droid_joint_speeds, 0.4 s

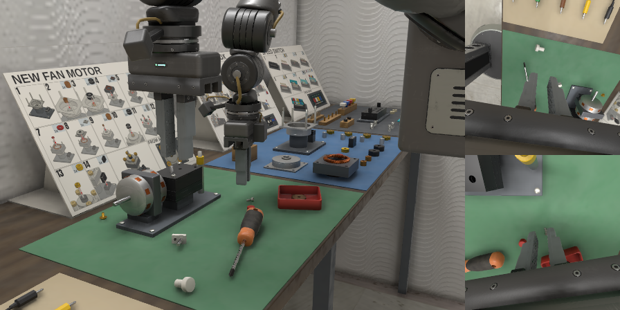R joints 108 3 -128 109 -49 7 1, 454 -68 53, 0 0 -100, 19 -98 0, 16. L joints 125 39 -116 137 -69 16 -89, 390 256 196, 0 0 -100, 100 -7 0, 18. Torso joints 749. Base. Camera 57 739 345, 45 -86 -26, -89 -46 -1

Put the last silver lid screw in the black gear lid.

[-0.05, 0.04, 0.07, 0.01, -0.09, -0.04, -0.11, 0.85, 0.00, 0.00, 0.00, 0.00, 0.00, 0.01, 0.00, 0.84, -0.001, 0.000, 0.000, 0.000]
